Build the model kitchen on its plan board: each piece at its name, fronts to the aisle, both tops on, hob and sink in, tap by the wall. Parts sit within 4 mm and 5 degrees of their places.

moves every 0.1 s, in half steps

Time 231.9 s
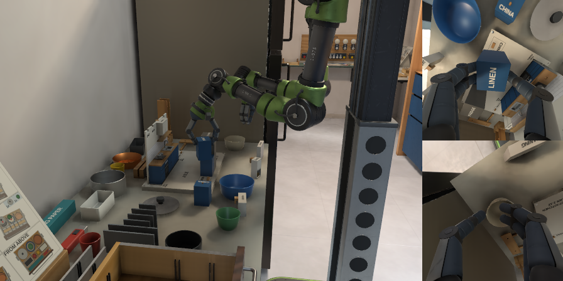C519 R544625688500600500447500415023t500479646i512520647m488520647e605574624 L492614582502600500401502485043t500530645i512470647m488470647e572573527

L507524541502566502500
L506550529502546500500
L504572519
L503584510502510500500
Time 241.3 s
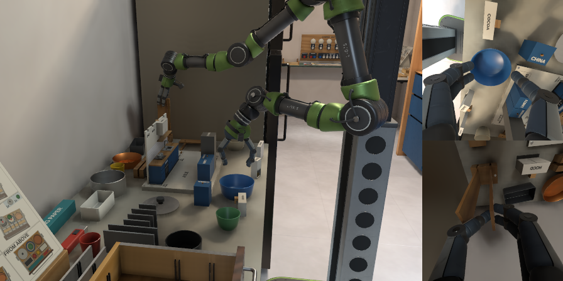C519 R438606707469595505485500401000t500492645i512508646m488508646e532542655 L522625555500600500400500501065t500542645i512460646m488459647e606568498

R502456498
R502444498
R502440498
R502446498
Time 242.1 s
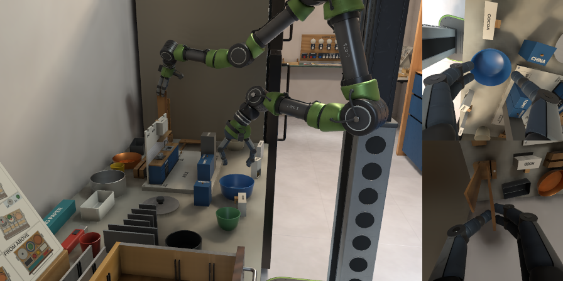C519 R438594706469595505485500401000t500492645i512508646m488508646e533543655 L523625555500600500400500501065t500542645i512460646m488459647e606568498

hold
R501476492
R497454477
R487440442
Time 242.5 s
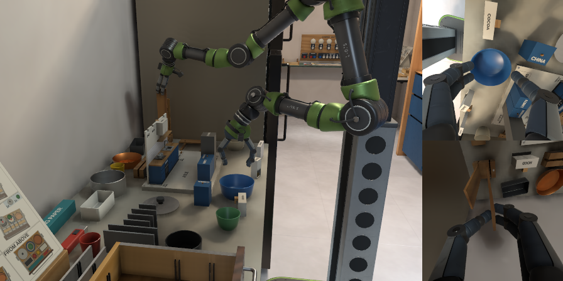C519 R437591705469595505485500401000t500492645i512508646m488508646e533543654 L523625555500600500400500501065t500542645i512460646m488459647e606568498

R476438404
R470438371500500502500
R466438354
R469438349
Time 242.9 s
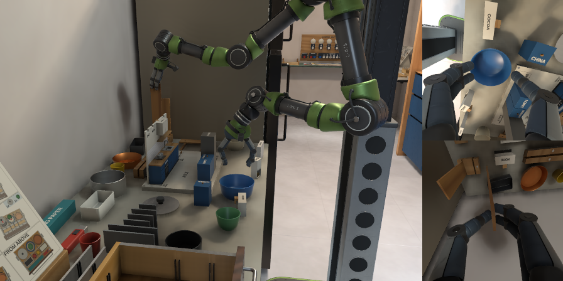C519 R432581686468595505485500401000t500492645i512508646m488508646e531543647 L523625555500600500400500501065t500542645i512460646m488459647e606568498

R471438347498500502500
R476438346
R480438346498500504500
R484438345
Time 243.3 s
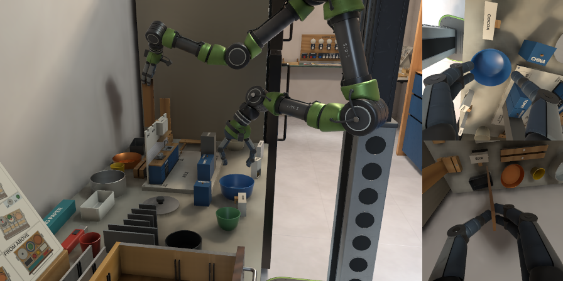C519 R428571662467594504485499401000t500492645i512508646m488508646e528542636 L522625555500600500400500501065t500542645i512460646m488459647e606568498

R490440345
R494438344500498502500
R500438345500498502500
R508436346
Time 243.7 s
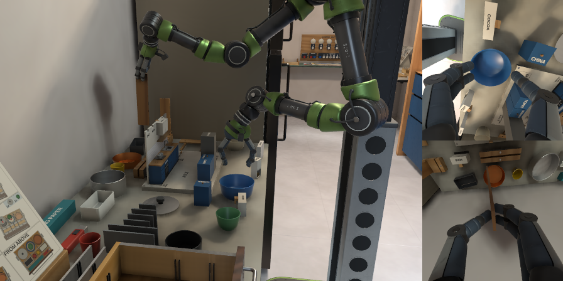C519 R427562637466594504486499401000t500492645i512508646m488508646e525539625 L522625555500600500400500501065t500542645i512460646m488459647e606568498

R516436347498500504500
R526436348497500508500
R535440353496498514500
R543446368495498526500
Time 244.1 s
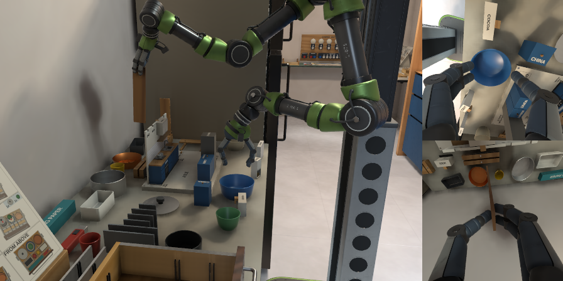C519 R430552613461592503486497401000t500492645i512508646m488508646e525537613 L522625555500600500400500501065t500542645i512460646m488459647e606568498

R550452381493498535500
R559456385490498543500
R568458380486496545500
R577470371485494540500
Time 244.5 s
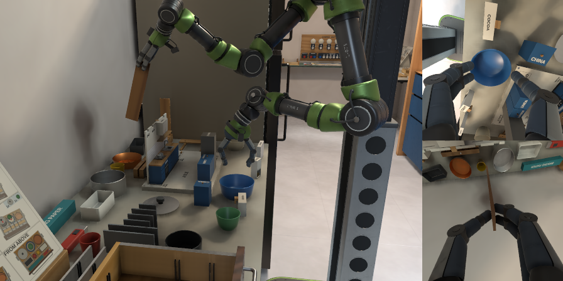C519 R439545594442581498489489401000t500492644i512508646m488508646e535545605 L523625555500600500400500501065t500542645i512460646m488459647e606568498

R580486365484494532500
R576522369487496521500
R566558381489496509500
R550600412497498494500
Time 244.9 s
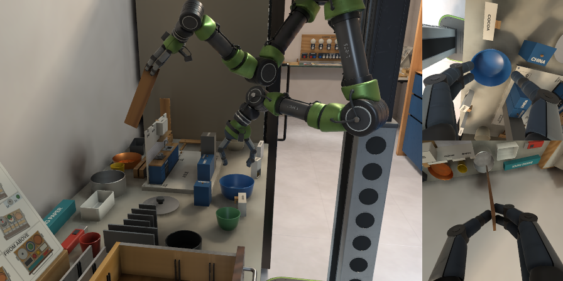C519 R450549573433574491493481402000t500492644i512508646m488508646e546552598 L523625554500600500400500501065t500542645i512460646m488459647e606568498

R532630444503500480500
R516650470508502469500t500516492i500484492m500485493
R507658489513502461500
R502658496516504458500
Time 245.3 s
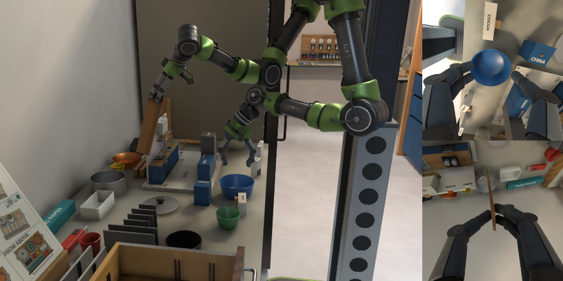C519 R452573567446584495489488401000t500492645i512508646m488508646e549554597 L522625555500600500400500501065t500542645i512460646m488459647e606568498

R502652502515504460500
R504634513512504471500
R507614523508504485500
R508586531504504497500
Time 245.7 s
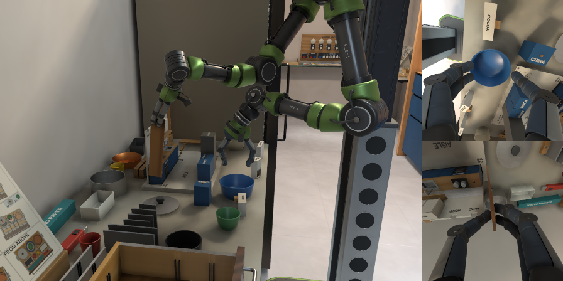C519 R453594569459591503486496401000t500492645i512508646m488508646e546551596 L522625554500600500400500501065t500542645i512460646m488459647e606568498

R510562532502504502500
R509538525501504504500
R506522517
hold
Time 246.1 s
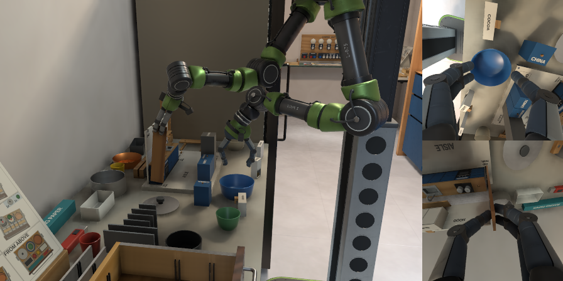C519 R453601573458591504484497401000t500492645i512508646m488508646e548553598 L523625555500600500400500501065t500542645i512460646m488459647e606568498

hold
hold
hold
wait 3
R503498504
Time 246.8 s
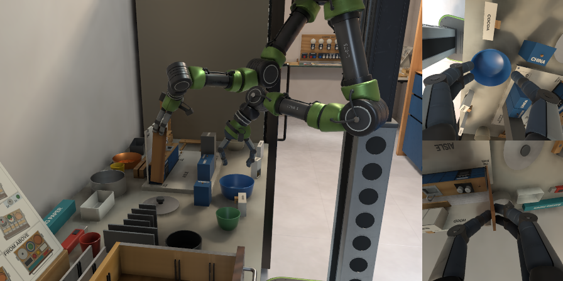C519 R453601573458590504484497401000t500492645i512508646m488508646e548553598 L523625555500600500400500501065t500542645i512460646m488459647e606568498

hold
hold
R504498502
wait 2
R499500508498498502500
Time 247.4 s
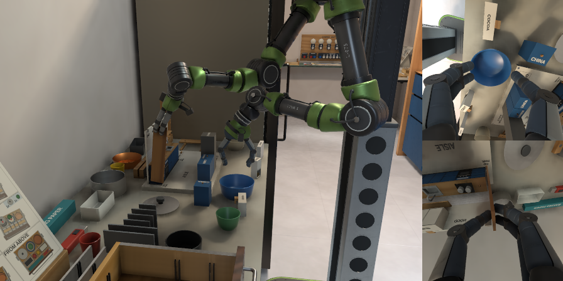C519 R453601573458590504484497401000t500492645i512508646m488508646e548554598 L522625554500600500400500501065t500542645i512460646m488459647e606568498

R492504513
R490506515
R492506513
R497506510
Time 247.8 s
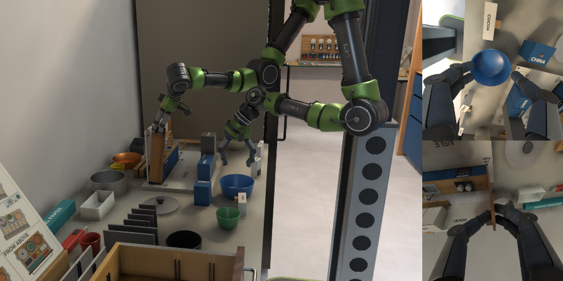C519 R452602575457590503485496401000t500492645i512508646m488508646e548554599 L522625555500600500400500501065t500542645i512460646m488459647e606568498

R499506506
R502506502
R502506502
R504504501
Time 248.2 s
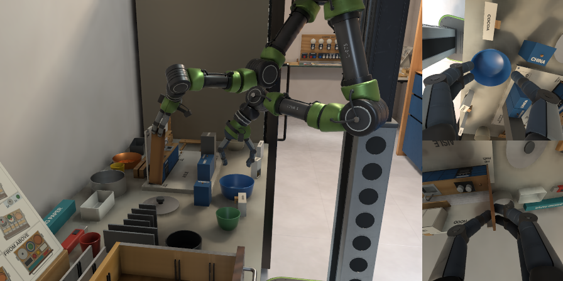C519 R452603576457590503485496401000t500492645i512508646m488508646e548554600 L523625554500600500400500501065t500542645i512460646m488459647e606568498

R504504502
hold
hold
hold
R506500499500498498500
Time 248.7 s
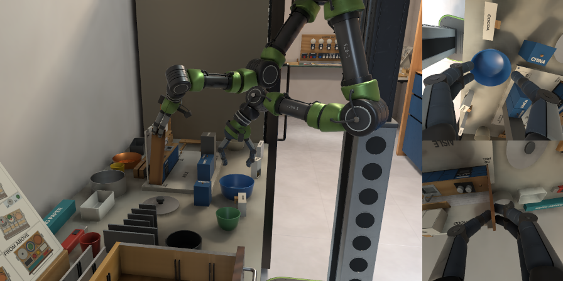C519 R452604576457590503485496401000t500492645i512508646m488508646e548554600 L523625554500600500400500501065t500542645i512460646m488459647e606568498

R510498497498496498500
R512498498497494496500
R510498499497496496500
R504500502497496494500
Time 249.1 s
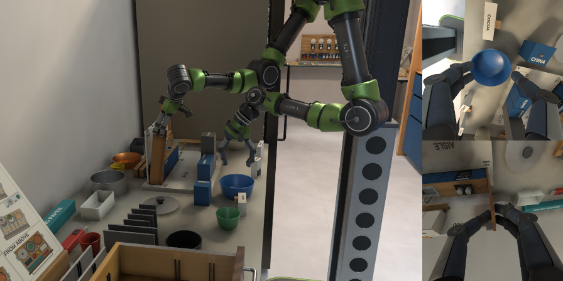C519 R453604575459591501487495401000t500492645i512508646m488508646e549555600 L522625554500600500400500501065t500542645i512460646m488459647e606568498

R495502505497498492500
R487506508497500490500
R481508510495500489500
R476510511495500489500
